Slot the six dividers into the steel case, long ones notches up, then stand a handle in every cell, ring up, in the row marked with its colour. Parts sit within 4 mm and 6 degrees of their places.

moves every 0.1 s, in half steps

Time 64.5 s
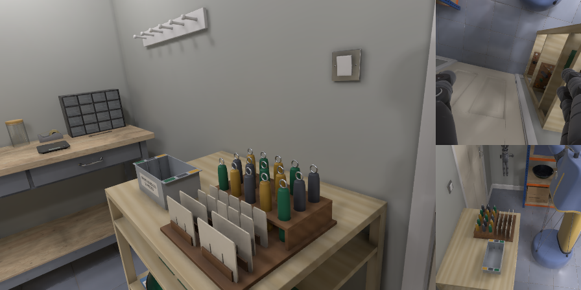C515 R580529307500600500427500568152t500408677i515590678m485590678e591411203

R497498500t500501500i500499500m500499500
R497498500500484500500t500509500i500491500m500491500
R497496500500460500500t500512500i500488500m500488500
R496496499500440500500t500511500i500489500m500489500
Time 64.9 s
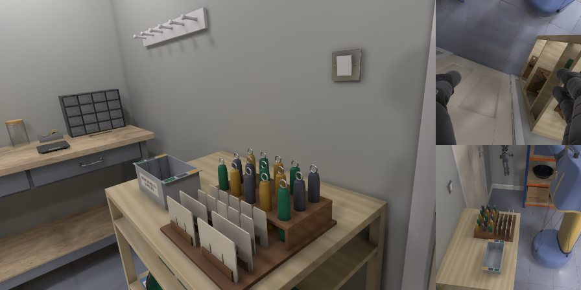C515 R580529307500600500415500553139t500418677i515580679m485580679e591410203

R494496500500428500500t500509499i500490499m500490499e499498499
R496496501500420500500t500507500i500489500m500489500
R497498500501416499500t500506500i500489500m500489500e499498499
R497498500501416499500t500506500i500489500m500489500
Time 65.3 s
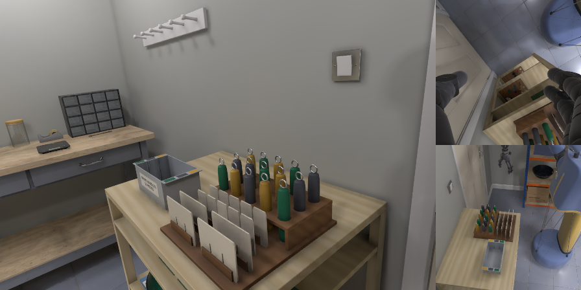C515 R580529307500600500400500494118t500427677i515567678m485567678e589408203

R497498500500418500500t500507500i500489500m500489500
R497496500500426500500t500507500i500489500m500489500e497498500
R497496500500436500500t500508500i500489500m500489500
R497498500500456500500t500508500i500489500m500489500
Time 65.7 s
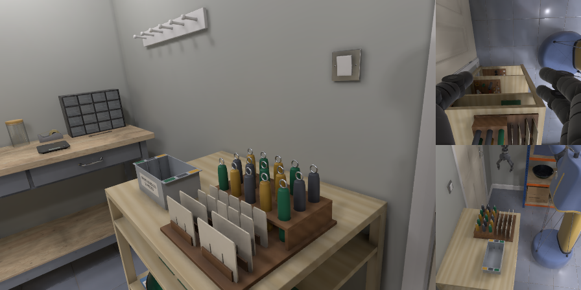C515 R580529307499600500417499444096t500436677i515554678m485554678e588406204

R497496500501482499500t500509500i500488500m500488500
Rt500509500i500488500m500488500
Rt500509500i500488500m500488500
Rt500509500i500488500m500488500
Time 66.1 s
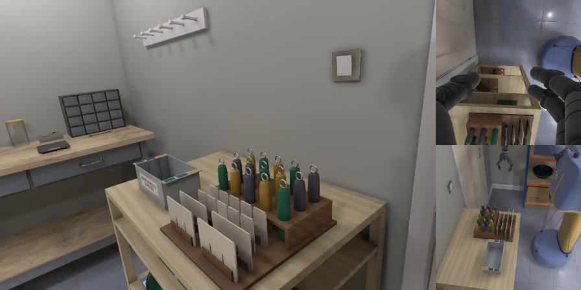C515 R580529307500600500419500441071t500446677i515540678m485540678e588406203

Rt500511500i500488500m500488500
R494498500t500511500i500487500m500487500
R493496499t500512500i500487500m500487500
Rt500512500i500487500m500487500
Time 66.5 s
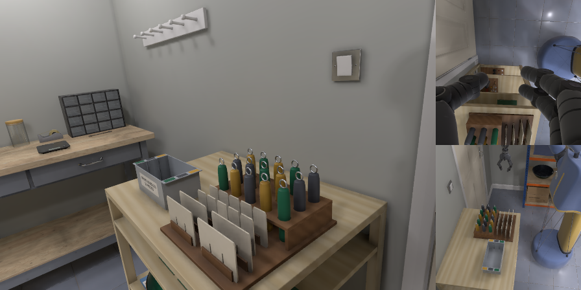C515 R579529307500600500419500441043t500460677i515526679m485526679e588405203

R494496500t500513500i500493500m500493500
Rt500513500i500494500m500494500
Rt500513500i500496500m500496500
Ri500499500m500499500
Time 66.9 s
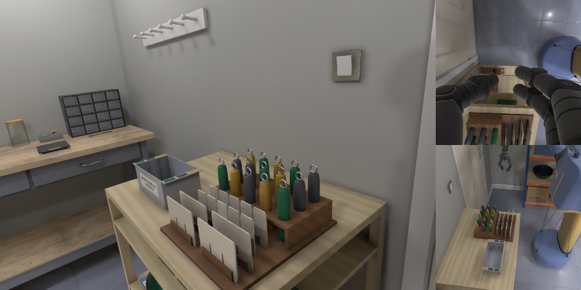C515 R579528307500600500419500441023t500474677i515519679m485519679e588405203

Rt500507498i500493498m500493498
Rt500505500i500499500m500499500 B501503500
Rt500506498i500495498m500495498 B501508500
Rt500510496i500493497m500493497 B502513500
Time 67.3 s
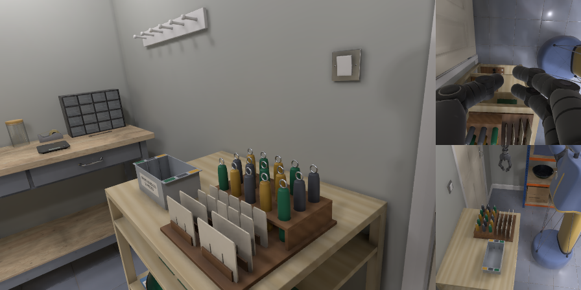C515 R578529308500600501419500441009t500482676i515514677m485514677e587405205

R494496503499500499500t500501500i500501500m500501500 B504518500
B505524500
B505529500
Rt500498501i500503501m500503501 B506534500
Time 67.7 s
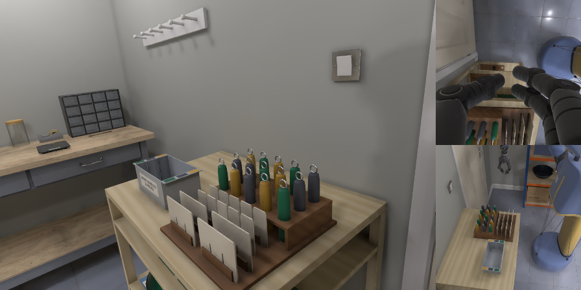C515 R571529318500600500419500441010t500483676i515516678m485516678e581405214

B507539500
B508543500
B509548500
B509552501
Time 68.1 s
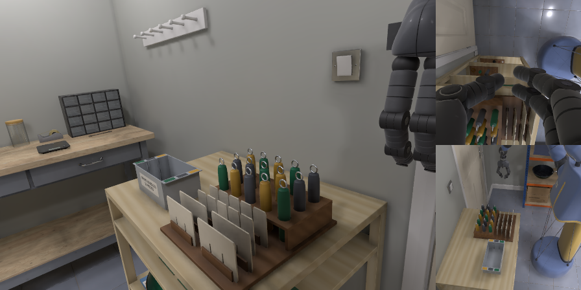C515 R560528334500600500419500441011t500483676i515516678m485516678e569405229

B510555501
B511558500
B511561500
B511564500
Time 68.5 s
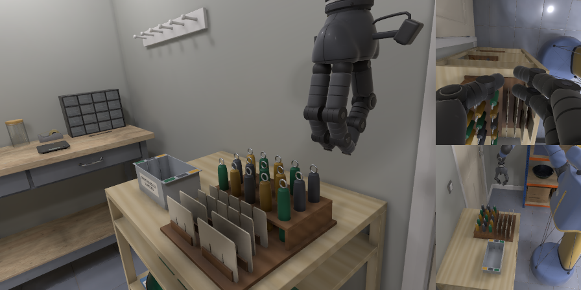C515 R544529355500600500419500441011t500483676i515516678m485516678e554405249

B512567500
B513569500
B513571500
B513572501
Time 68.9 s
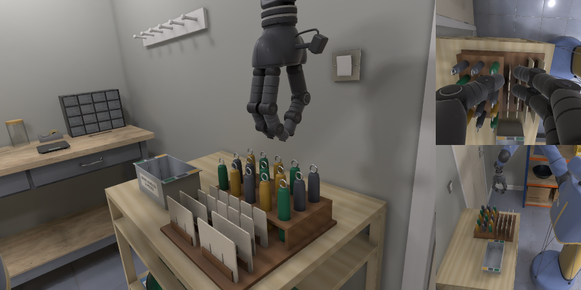C515 R526528380500600500419500441011t500483676i515516678m485516678e536405274

B514574501
B514574500
B513574500
B513573501
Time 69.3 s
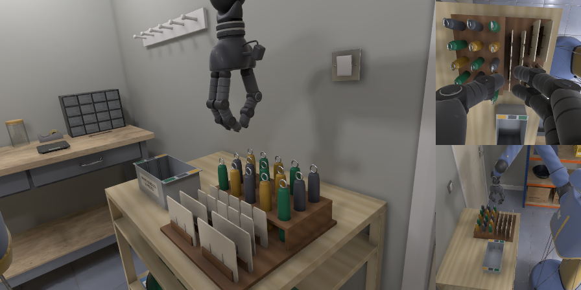C515 R506529406500600500419500441011t500483676i515516678m485516678e517405300

B513572501
B513570500
B513570500
B512568500
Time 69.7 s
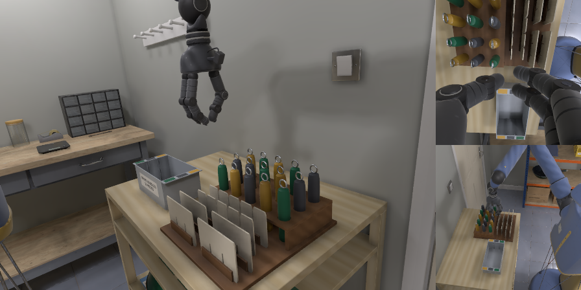C515 R488529431500600500419500441011t500483676i515516678m485516678e498405325

B512566500
B512562500
B511560500
B510557500
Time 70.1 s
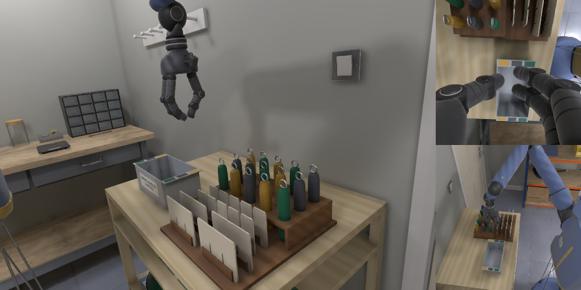C515 R471529453500600500419500441011t500483676i515516678m485516678e482405348

B510553501
B509549501
B508545500
B507540500
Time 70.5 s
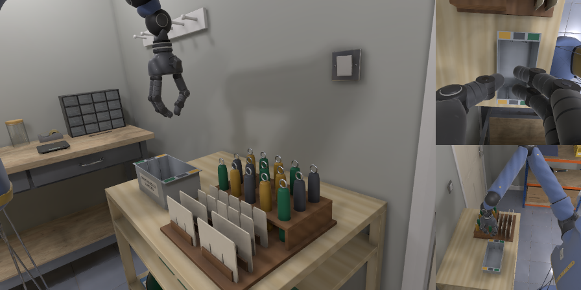C515 R459528471500600500419500441011t500483676i515516678m485516678e469405366

B507536500
B506531500
B505526500
B504521500
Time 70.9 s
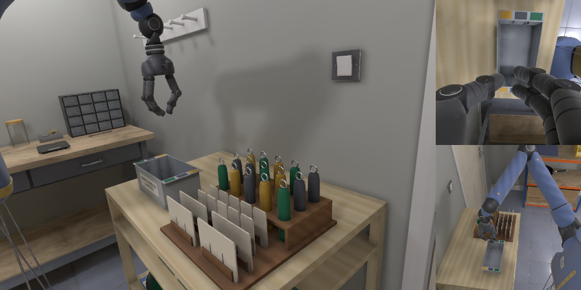C515 R451529481500600500419500441011t500483676i515516678m485516678e460405377

B503516500
B502511500
hold
hold
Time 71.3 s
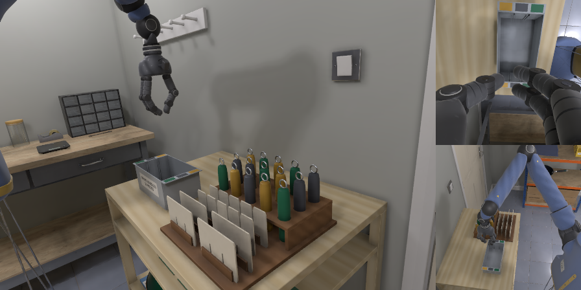C515 R448528484500600500419500441011t500483676i515516678m485516678e457405381

hold
hold
hold
R504502487
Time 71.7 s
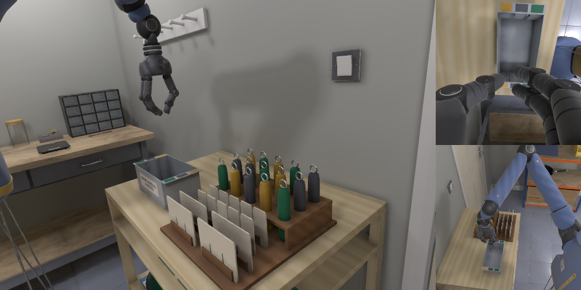C515 R449529484500600500419500441011t500483676i515516678m485516678e457405381

R518510467
R531518441
R542522424499500501500
R548524418499500501500e514550419
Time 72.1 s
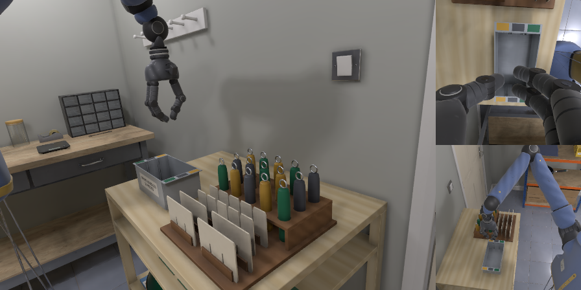C515 R457533470499600500419499441011t500482676i515516678m485516678e459410369

R549526420499500501500e513556421
R548526418e497534428
R548526416497500500500e486516434
R548526416497500500500e487522435
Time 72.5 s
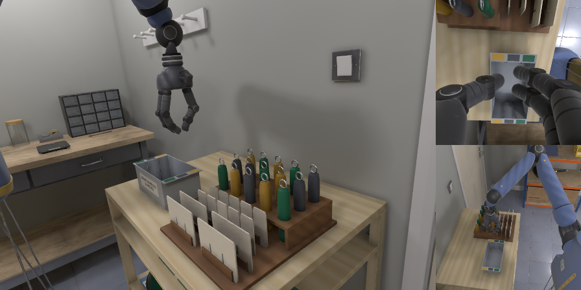C515 R468540453497600499419497441011t500482676i515517678m485516678e458418352

R549526417497500500500e483514442
R551526416497500500500e482516444
R552526414e486528442
R549528414497500500500e482514452
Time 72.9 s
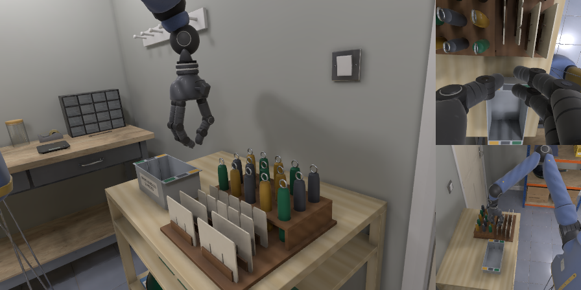C515 R479547434496600499420496441011t500482676i515517678m485517678e455423338

R551526416e481510457
R551524416496500499500e486526454
R549526414e484514462
R549524417497500500500e480492478
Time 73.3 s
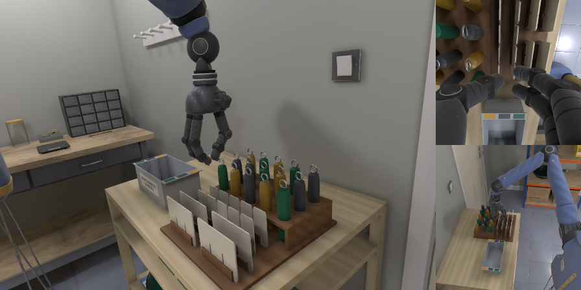C515 R490553416495600497420494441011t500482676i515517678m485517678e450426328

R547520423e484498479
R534516439
R522512457
R511504477
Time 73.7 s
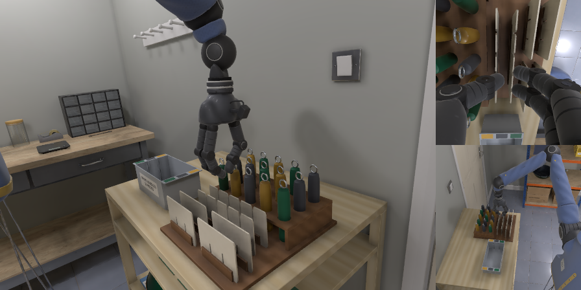C515 R497557404494600497420494441011t500482676i515517678m485517678e447427323

R501498493496502499500
hold
hold
R498500484500498500500
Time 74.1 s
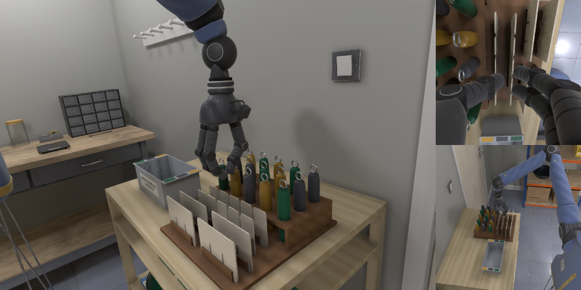C515 R498557404494600495419493441011t500482676i515517678m485517678e447426323

R501502470
R501502465501498499500
R501502467501498499500
R497500480500498500500
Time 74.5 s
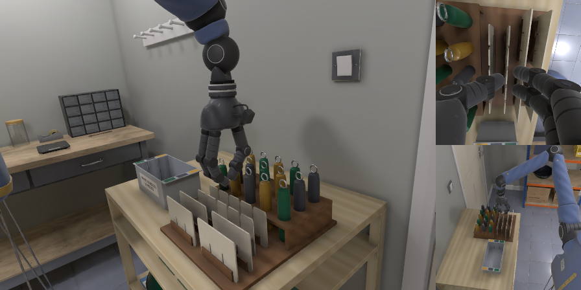C515 R498558396495600496420494440011t500482676i515517678m485517678e444427318

hold
hold
hold
R497514500
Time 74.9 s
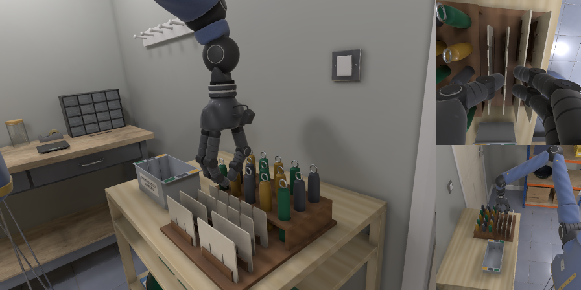C515 R498559396495600496421493440011t500482676i515517678m485517678e444427318

R499534499
R499550499
R499556499
R497554500
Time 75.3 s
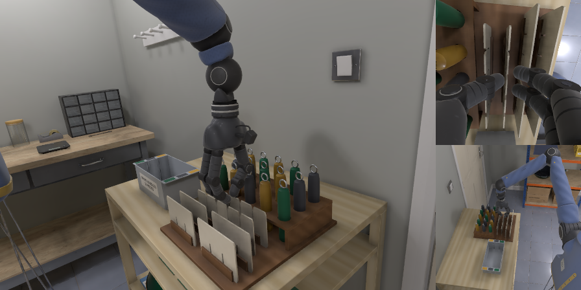C515 R499571396494600496421493440011t500482676i515517678m485517678e448433318

R497546500
R496534501
R496524501
R497512500
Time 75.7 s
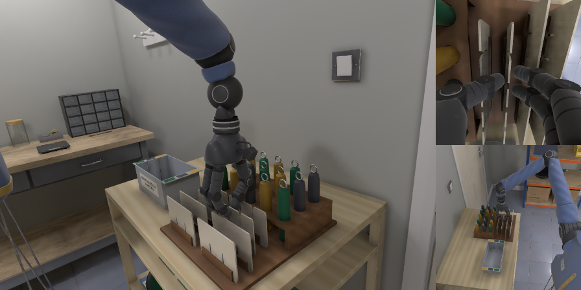C515 R498578396494600496421493440011t500482676i515517678m485517678e451439319

hold
hold
Rt500504500i500496500m500496500
hold
Rt500504500i500495500m500495500
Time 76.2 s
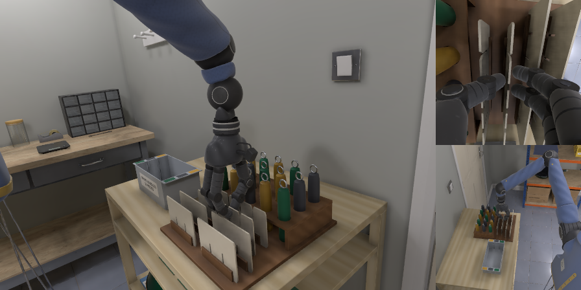C515 R498578396495600496421493440007t500485676i515514678m485514678e451439319

Rt500504500i500495500m500495500
Rt500504500i500495500m500495500
Rt500504500i500495500m500495500
Rt500504498i500497498m500497498
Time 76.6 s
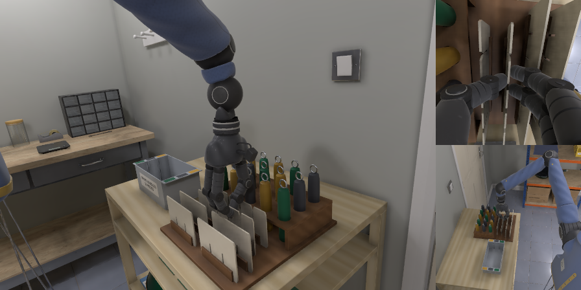C515 R498578396495600496421493440000t500488677i515510679m485510679e451439319

Rt500512494i500491496m500491496
Rt500520489i500485492m500485492
Rt500521488i500484492m500484492
Rt500521489i500483492m500483492
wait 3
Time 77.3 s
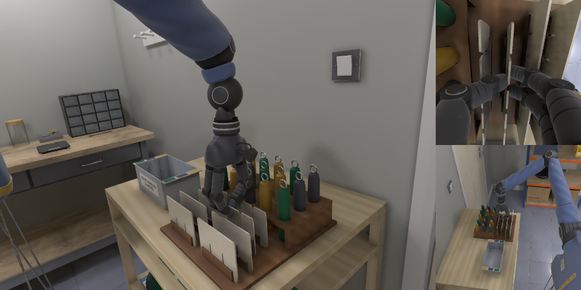C515 R498578396495600496421493440000t500490675i515509677m485509677e451439319

R497476500
R497452500
R494424503
R490408507
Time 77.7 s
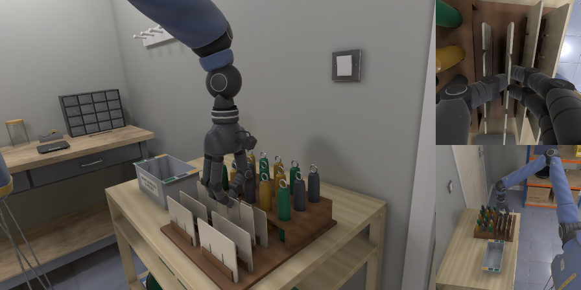C515 R498569396495600496421494440000t500490675i515509677m485509677e448434318

R481406526
R470416546
R459436566497500500500
R449456582
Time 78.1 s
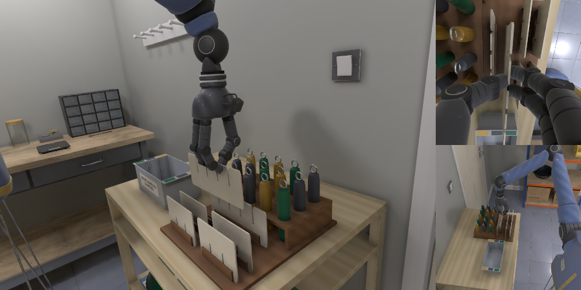C515 R493552405496600495421494440000t500490675i515509677m485509677e445424322

R445474589497500500500
R441486590497500500500
R440492592497500500500
R442494592
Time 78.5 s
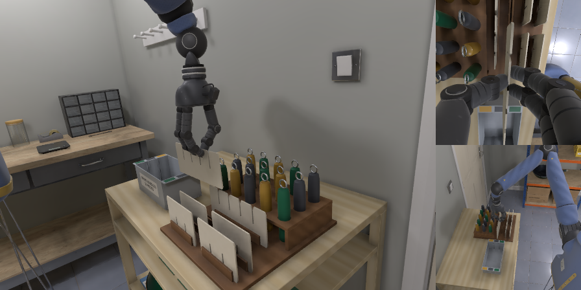C515 R481549425497600492420493440000t500490675i515509677m485509677e450416338

R441496593500500500500
R442498592499500499500
R442498592
R441496593500500500500
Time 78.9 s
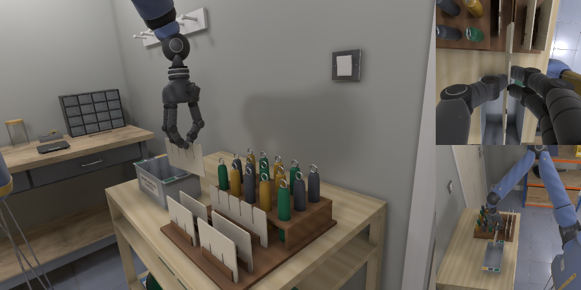C515 R470548444498599490420492440000t500490675i515509677m485509677e454408359

R441496593500500500500
R442498592e520498586
R442498589501500499500e530522573
R446498584e538540564
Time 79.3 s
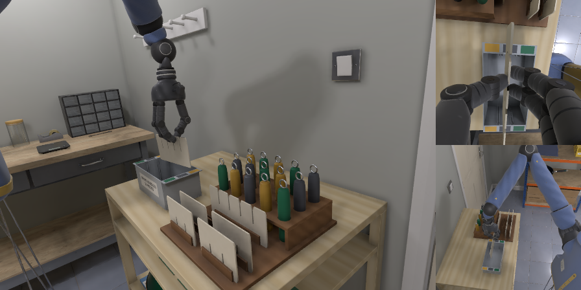C515 R458548464499599488420492440000t500490675i515509677m485509677e458406380

R457498567500500500500e529534553
R468498547e522528538
R481498523e516522515
R492496506
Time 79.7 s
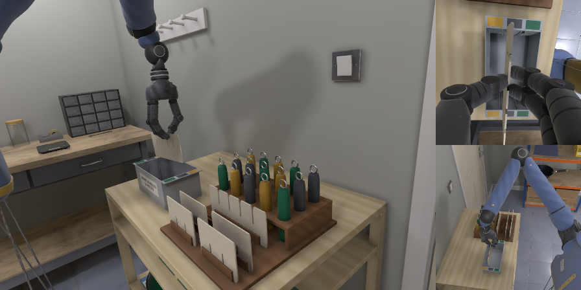C515 R451548475500599488420492440000t500490675i515509677m485509677e462410390

hold
hold
R501500501
R506504500
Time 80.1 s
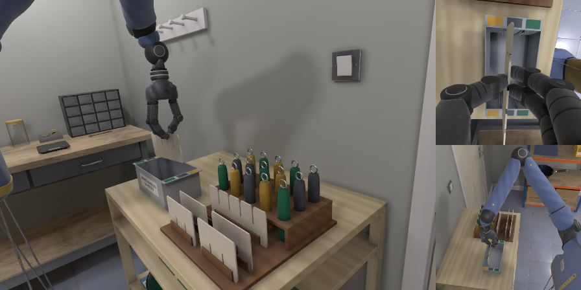C515 R452548475499599488420492440000t500490675i515509677m485509677e462411389

R506506500501500501500
R503508500
R501514499
R499520499
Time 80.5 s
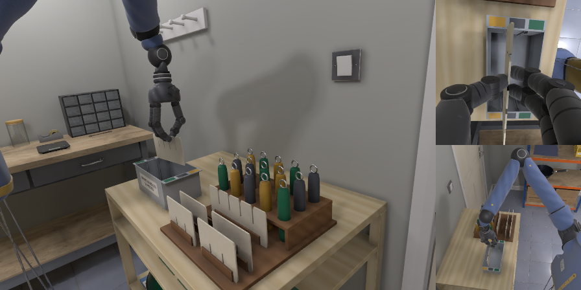C515 R453551475498599489420492440000t500490675i515509677m485509677e463413389

R494518503
R493516504
R497518500504500501500
R501522493507500504500
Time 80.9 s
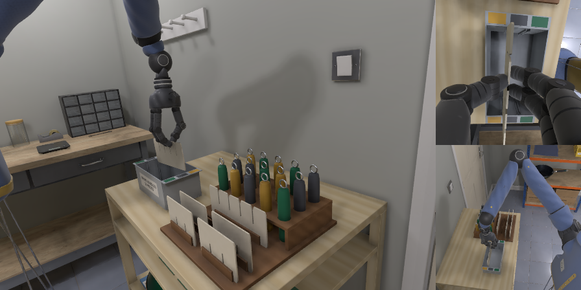C515 R453556475498599490420492440000t500490675i515509677m485509677e465415390

R504528490510500507500
R504528490510500507500
R500516494
R497502500
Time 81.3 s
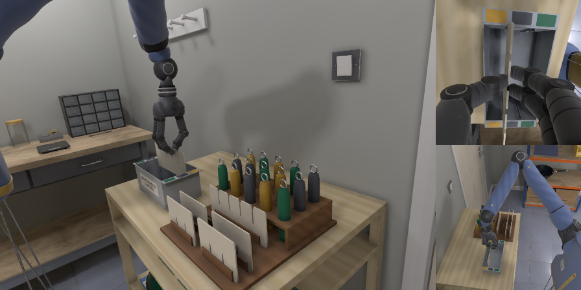C515 R454562474493600496421492440000t500490675i515509677m485509677e468421383

hold
hold
R499518499
R499540499e519534507
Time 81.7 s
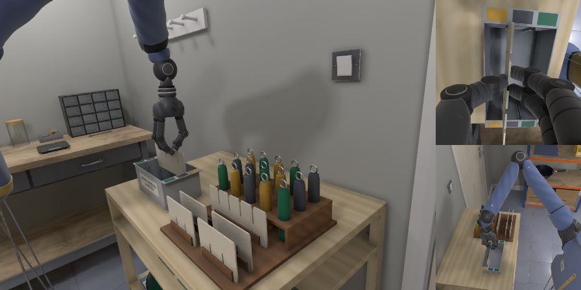C515 R454562474494600496421492440000t500490675i515509677m485509677e468422384

R499556499
R497562500
R496550501
R497534500
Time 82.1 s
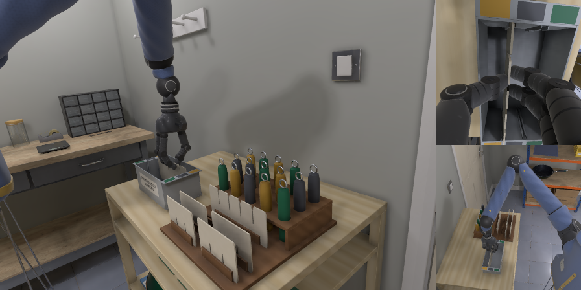C515 R454575474493600495421492440000t500490675i515509677m485509677e472429389

R497520500
R499512499t500515493i500487495m500487495
Rt500505498i500496498m500496498
Rt500499500i500501500m500501500
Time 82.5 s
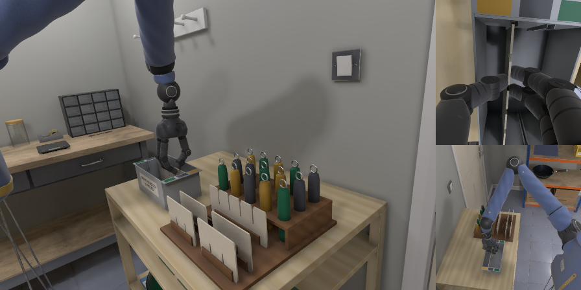C515 R454579474494600496421492440000t500489676i515510678m485510678e473430390

R497500500t500498500i500502500m500502500
Rt500497500i500503500m500503500
Rt500496500i500503500m500503500
Ri500503500m500503500
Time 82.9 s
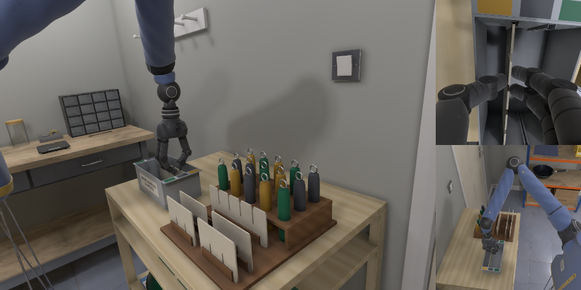C515 R454580474494600496421492440004t500486676i515513678m485513678e473431390

Rm500503500
Rt500498500i500502500
Rm500502500
Rt500498500
Ri500501500
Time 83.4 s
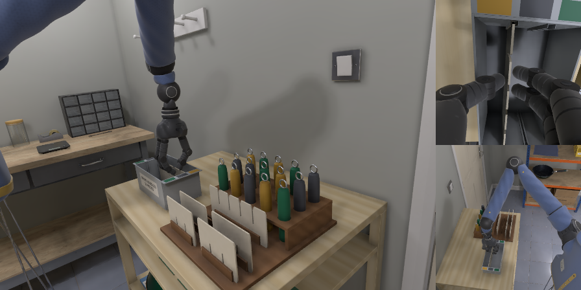C515 R454580474494600496421492440011t500483676i515516678m485516678e473431390

Rt500499500
Rt500499500
Rt500500501
R497494500t500500501
R497478500
R497456500
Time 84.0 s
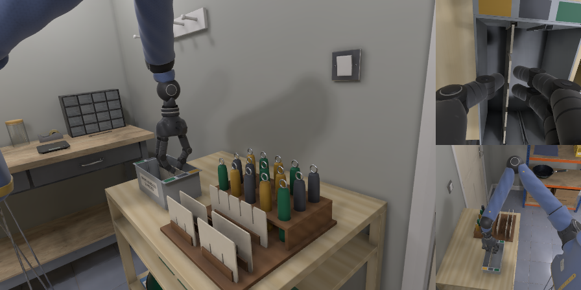C515 R454577474494600496421492440012t500482677i515516678m485516678e473430389

R497432500
R499416496e482470461
R508422483
R523438464
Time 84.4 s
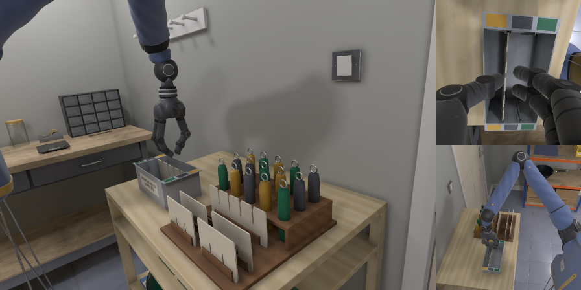C515 R456561471494600496421493440012t500482677i515516678m485516678e468423380

R541462443
R554480427
R558492420e494532408
R559496415e494540408
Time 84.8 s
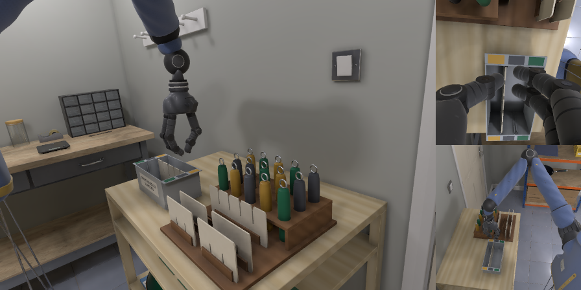C515 R468558455493600497421493440012t500482677i515516678m485516678e466426362

R559498415e491540414
R559498418
R559500418
R558500417
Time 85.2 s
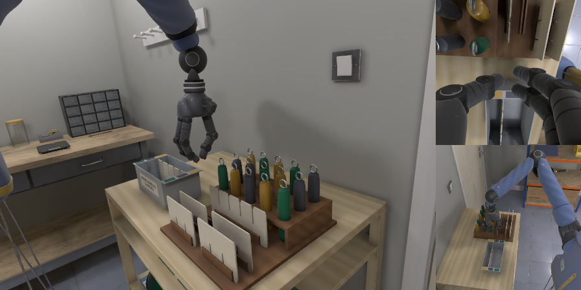C515 R481558437493600497421492439012t500482677i515516678m485516678e463434343

R561500414e486550425
R559500415
R561500414497500497500
R561498417
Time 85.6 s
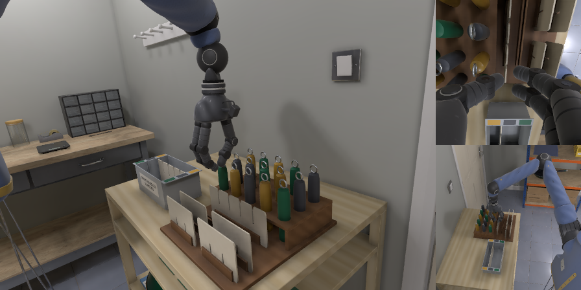C515 R493559421493600497421493439012t500482677i515516678m485516678e459445327

R558498420
R554498421497500497500
R541498437e485514472
R529498456e487480490
